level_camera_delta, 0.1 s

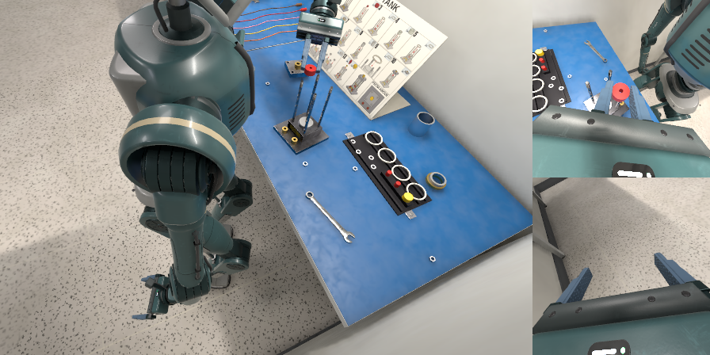R -344 1090 187, -82 57 1, 1 0 100, 110. L 154 444 639, -17 57 -81, -98 0 21, 29. Base. Camera 1568, 7 84 55, 100 -9 0

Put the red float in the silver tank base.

R500500500 L520516479500500500495 B500500500
